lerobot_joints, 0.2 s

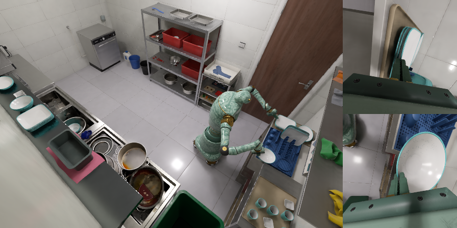R joints 64 77 -39 120 117 -100 137, 479 -350 986, 35 19 -92, 85 34 40, 2. L joints 59 71 -71 102 20 -28 -13, 620 392 857, 87 -10 -48, 47 -5 88, 3. Torso joints 253. Base. Camera 98 -1433 2499, -31 56 -76, 87 49 1
{"right_j1.pos": 64.0, "right_j2.pos": 77.5, "right_j3.pos": -38.9, "right_j4.pos": 120.1, "right_j5.pos": 117.0, "right_j6.pos": -99.8, "right_j7.pos": 137.4, "right_grip.pos": 2, "left_j1.pos": 59.1, "left_j2.pos": 71.3, "left_j3.pos": -70.8, "left_j4.pos": 101.7, "left_j5.pos": 19.6, "left_j6.pos": -28.3, "left_j7.pos": -12.7, "left_grip.pos": 2, "t1.pos": 253.2, "forward.pos": 0.0, "left.pos": 0.0, "turn_left.pos": 0.0}

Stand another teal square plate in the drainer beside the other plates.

{"right_j1.pos": 63.8, "right_j2.pos": 77.7, "right_j3.pos": -38.8, "right_j4.pos": 120.3, "right_j5.pos": 116.8, "right_j6.pos": -99.3, "right_j7.pos": 137.2, "right_grip.pos": 0, "left_j1.pos": 61.7, "left_j2.pos": 74.3, "left_j3.pos": -72.8, "left_j4.pos": 105.1, "left_j5.pos": 25.3, "left_j6.pos": -30.2, "left_j7.pos": -15.5, "left_grip.pos": 0, "t1.pos": 253.4, "forward.pos": 0.0, "left.pos": 0.0, "turn_left.pos": 0.0}
